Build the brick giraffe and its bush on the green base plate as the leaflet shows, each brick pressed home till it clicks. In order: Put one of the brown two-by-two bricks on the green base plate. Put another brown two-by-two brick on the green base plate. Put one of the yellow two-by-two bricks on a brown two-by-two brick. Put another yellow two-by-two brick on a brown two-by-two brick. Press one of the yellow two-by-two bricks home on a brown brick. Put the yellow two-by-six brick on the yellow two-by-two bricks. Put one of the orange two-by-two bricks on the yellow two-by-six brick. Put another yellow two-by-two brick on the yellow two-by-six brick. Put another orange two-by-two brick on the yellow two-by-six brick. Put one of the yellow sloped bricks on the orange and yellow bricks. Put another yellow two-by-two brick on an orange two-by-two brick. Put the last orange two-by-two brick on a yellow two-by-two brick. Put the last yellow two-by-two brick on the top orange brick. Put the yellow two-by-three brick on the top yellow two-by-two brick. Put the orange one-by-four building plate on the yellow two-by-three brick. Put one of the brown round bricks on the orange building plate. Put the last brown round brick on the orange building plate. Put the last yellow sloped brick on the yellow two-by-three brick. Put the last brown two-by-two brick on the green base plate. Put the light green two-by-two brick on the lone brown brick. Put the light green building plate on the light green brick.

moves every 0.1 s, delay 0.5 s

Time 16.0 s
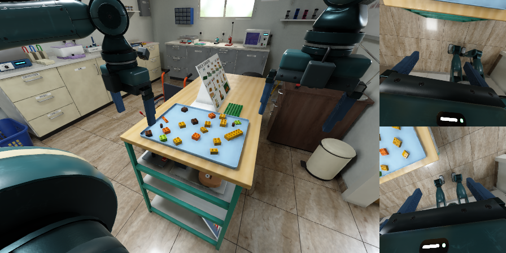C536 R552545315500600500585500447110e591502253 L461554334500600500584500446110e394509301

hold
B500499501
B502496502
B503493504
B505489506
B507486509
B508482511
B510479513
B511476514
B513474516
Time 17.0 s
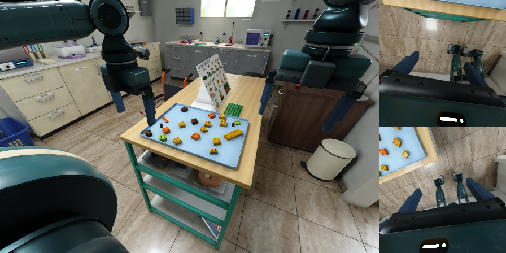C536 R552545315500600500585500447110e592502253 L461554334500600500584500446110e395509301

B514471517
B515469519
B515467520
B516466521
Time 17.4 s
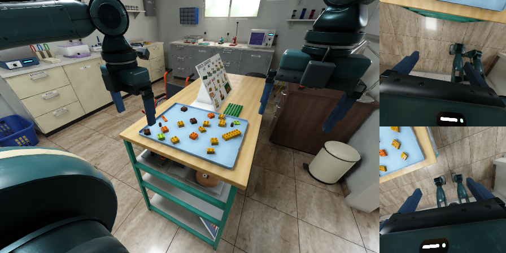C536 R552545315500600500585500447110e592502253 L461554334500600500584500446110e394509301

B517464522
B518463523
B518462523
B518461523
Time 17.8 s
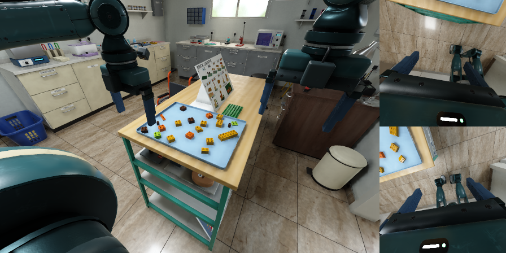C536 R552545315500600500585500447110e591502253 L461554334500600500584500446110e394509301

B519461524
B519462523
B518463523
B517464522
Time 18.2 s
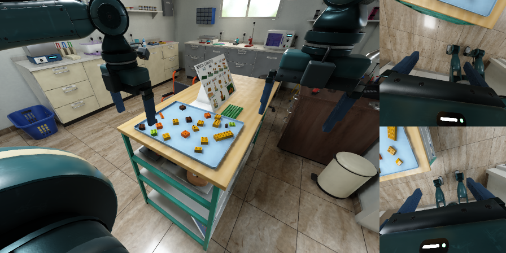C536 R552545315500600500585500447110e591502253 L461554334500600500584500446110e394509301

B517465522
B516467520
B515468519
B514470518
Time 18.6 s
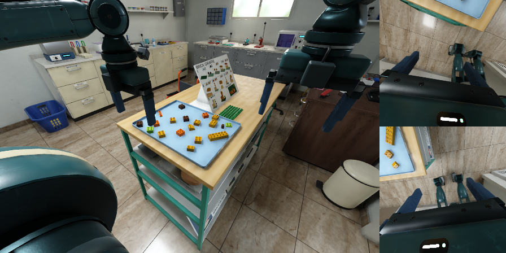C536 R552545315500600500585500447110e593502253 L461554334500600500584500446110e395509300

B513473517
B511476515
B510478513
B509481511
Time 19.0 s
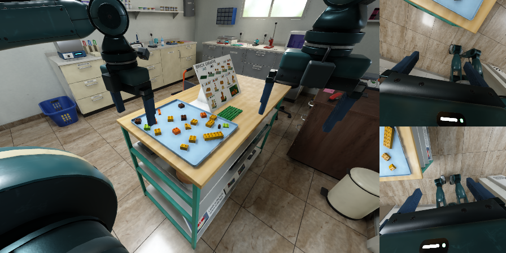C536 R552545315500600500585500447110e591502253 L461554334500600500584500446110e394509301

B507485509
B505488508
B504491506
B502495503
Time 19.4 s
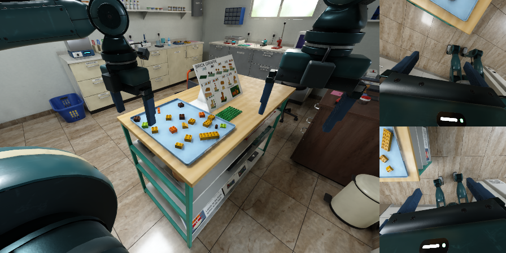C536 R552545315500600500585500447110e592502253 L461554334500600500584500446110e395509301

B501498501
B502498501
B504496503
B506492506
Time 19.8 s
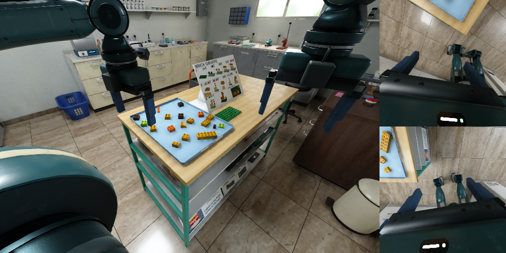C536 R552545315500600500585500447110e591502252 L461554334500600500584500446110e394508301

B509489508
B512486510
B514484512
B516481514
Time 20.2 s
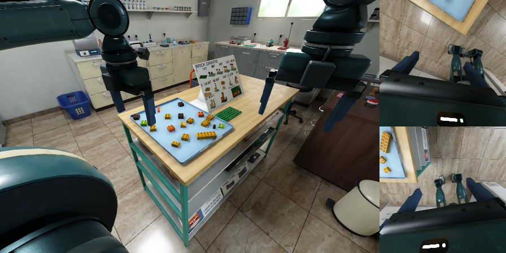C536 R552545315500600500585500447110e592502253 L461554334500600500584500446110e394509301

B518478516
B520476517
B522474519
B523472521
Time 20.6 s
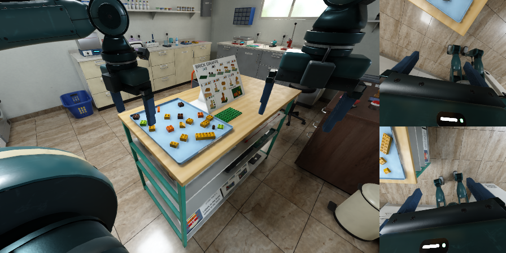C536 R552545315500600501585500447110e592502253 L461554334500600500584500446110e394509302

B525471522
B527469523
B529467525
B530465526
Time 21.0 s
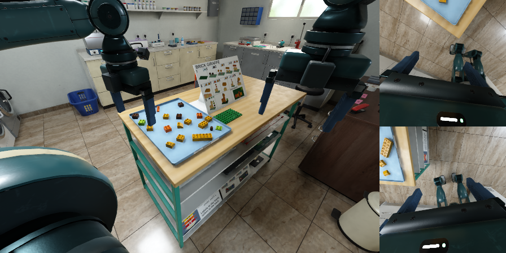C536 R552545315500600500585500447110e591502253 L461554334500600500584500446110e394509301

B531464527
B531463527
B532462528
B533462529
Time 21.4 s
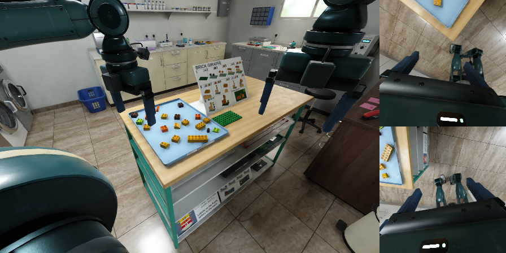C536 R552545315500600500585500447110e592502253 L461554334500600500584500446110e394509302

B534462529
B533462529
B533461529
B533462528
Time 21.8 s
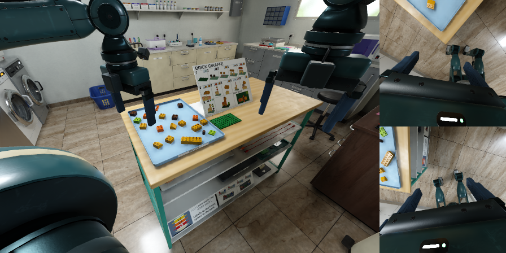C536 R552545315500600500585500447110e591502253 L461554334500600500584500446110e394509301

B533462528
B532463528
B531464527
B530465526
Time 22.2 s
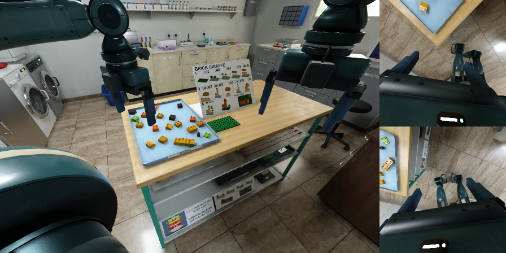C536 R552545315500600500585500447110e591502253 L461554334500600500584500446110e394509301

B528466525
B527468524
B526470523
B525472521
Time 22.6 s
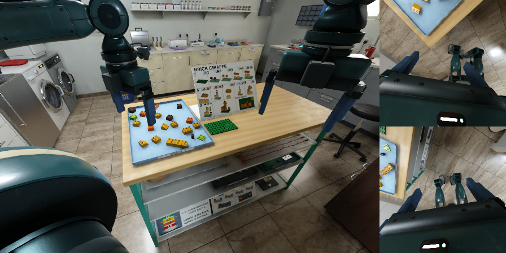C536 R552545315500600500585500447110e591502252 L461554334500600500584500446110e394509301

B523473519
B520475518
B518478517
B516481515
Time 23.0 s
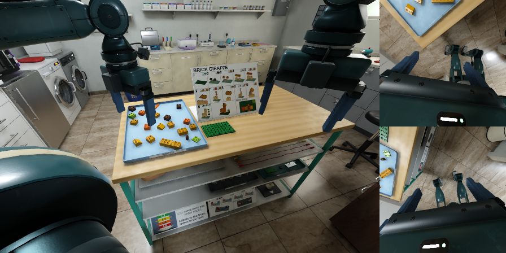C536 R552545315500600500585500447110e591502253 L461554334500600500584500446110e394509301

B514483512
B512486510
B510489508
B507491506
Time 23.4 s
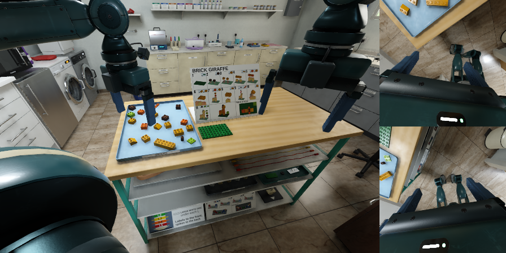C536 R552545315500600500585500447110e592502253 L461554334500600500584500446110e395509301

B505494504
hold
hold
hold
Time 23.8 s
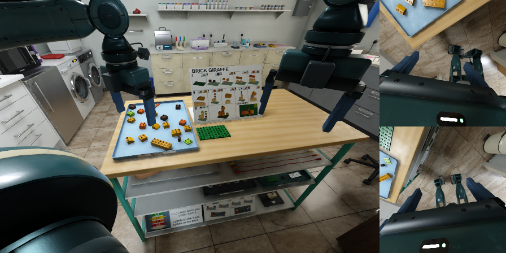C536 R552545315500600500585500447110e591502253 L461554334500600500584500446110e394509301

hold
hold
hold
hold
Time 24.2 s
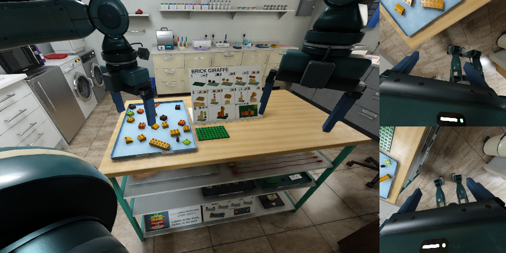C536 R552545315500600500585500447110e591502253 L461554334500600500584500446110e394509301

B502501500
B509504500
B521508501
B534513502
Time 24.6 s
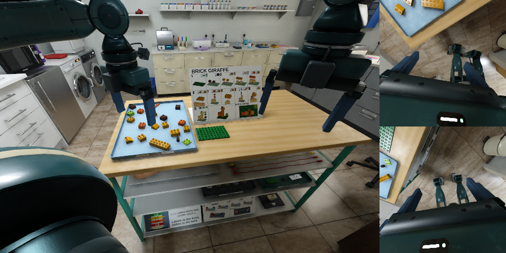C536 R552545315500600500585500447110e591502253 L461554334500600500584500446110e394509301

B545517503
B552521503
B556522503
B556522502
B553521502
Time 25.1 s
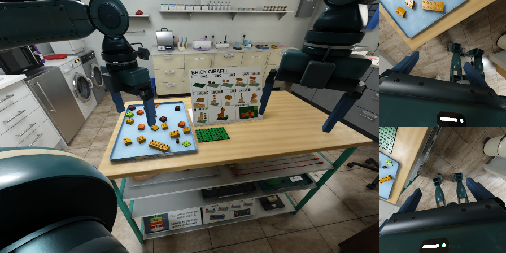C536 R552544316500600501585500447110e592502253 L461553334500600500584500446110e394509302

B546518502
B537514502
B525510502
B512505501
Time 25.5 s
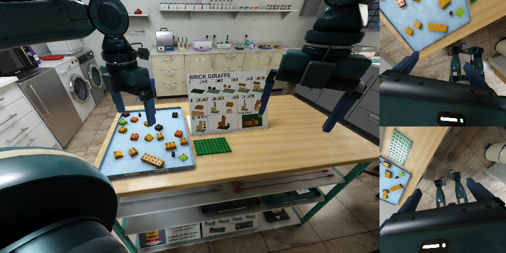C536 R552545315500600500585500447110e592502256 L461554334500600500584500446110e395509304

hold
hold
hold
hold
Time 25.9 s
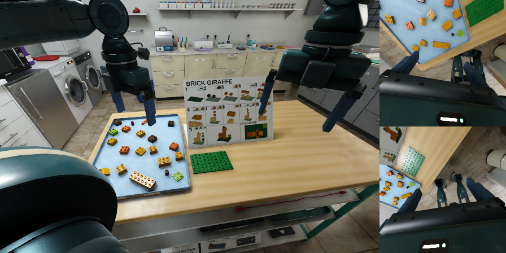C537 R552545315500600500585500447110e591502252 L461554334500600499584500446110e394508301

hold
hold
hold
hold
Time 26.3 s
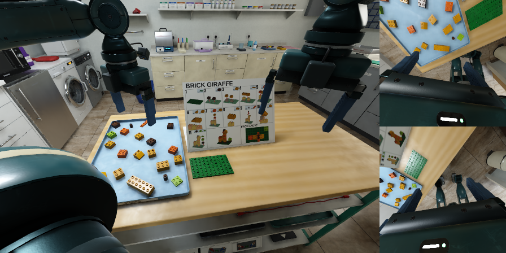C536 R552545315500600500585500447110e591502253 L461554334500600500584500446110e394509302

L498501502500499499500
L496501504500498499500
L494501506499498498500e496505498
L492503508499497497500e495506497
L490504511499496497500e493510497
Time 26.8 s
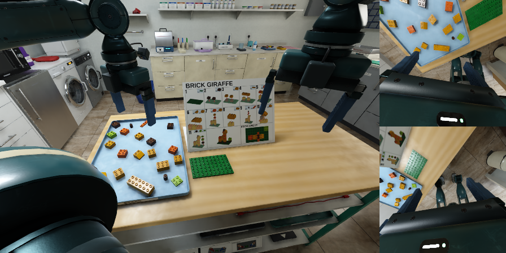C536 R552545315500600500585500447110e591502253 L461554334500600500584500446110e394509301

L488506512499495496500e493514498
L487508513498495496500e492516498
L486510514498495495500e492518499
L486513515497495495500e492521500
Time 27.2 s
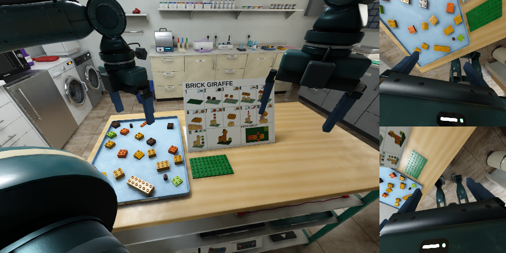C536 R552545315500600500585500447110e591502253 L459554336502600499585498447110e393510301

L487516516497495495500e494522502
L489519516497495496500e496523504
L490522515496497496500e497524505
L493524515495498496500e499525507
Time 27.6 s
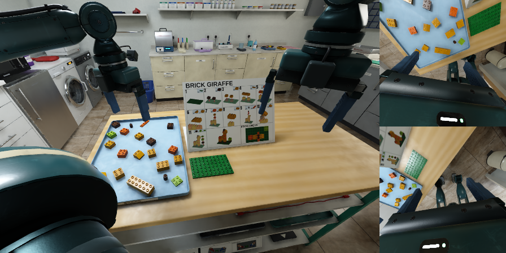C536 R552545315500600500585500447110e591502253 L454557341509600497589491454110e389518300

L496526515496499497500e502524510
L499527514496500498500e504524513
L502527514496501499500e507522515
L505527514496502500500
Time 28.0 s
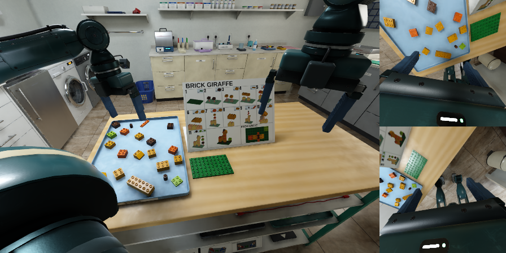C536 R552545315500600501585500447110e591502253 L449564347516598493590482461110e387526301

L507526513496504501500e512518518
Re500498500 L509524513497505502500e514512518
L510521513498505503500e514508518
L510519514499506505500e517506520
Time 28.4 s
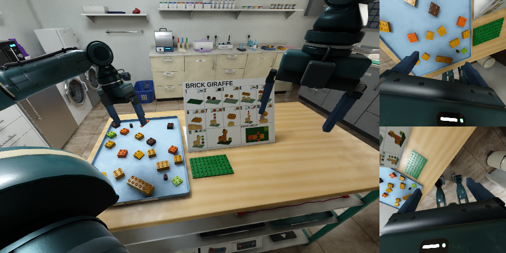C536 R552545315500600501585500447110e591502253 L447576355522596486590474464110e389539307

L509516513500506506500e517502518
L507513513501505507500e516499516
L505510513501505507500e516496516
L504506513501505507500e515494514
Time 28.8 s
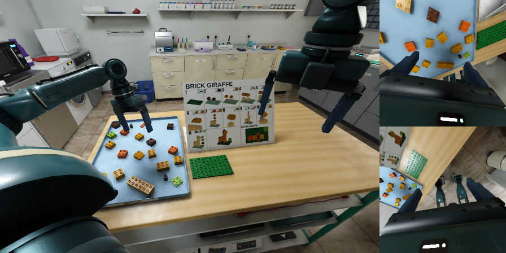C536 R552545315500600501585500447110e591502252 L450587360520596479588473461110e395545314

L502503513502504507500e514493512
Re499498500 L500501512503504507500e513492510
Re499499498 L499500511503504507500e511492508
L499498510502503506500e510492506
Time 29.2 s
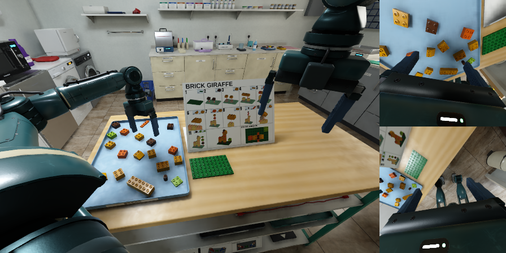C536 R552545315500600501585500447110e592502253 L453594366509597477586481453110e402545322

L499497509502502505500e509493506
Re501503502 L498498507502501504500e506495504
L498499504501501503500e505495503
L499499503e503497502
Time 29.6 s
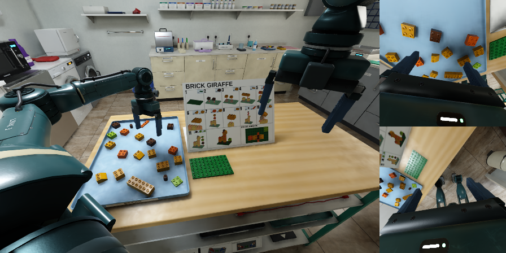C536 R552545315500600500585500447110e591502252 L454595372497598480585492447110e408542326

hold
hold
hold
hold
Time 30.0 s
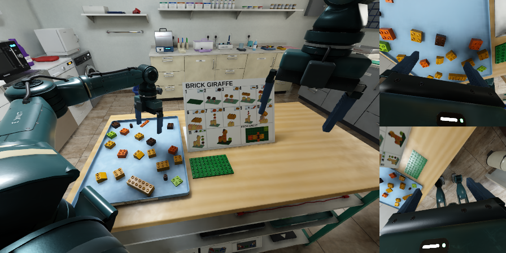C536 R552545315500600500585500447110e591502252 L453594375490598482583498445110e410539328

hold
hold
L500500499
hold
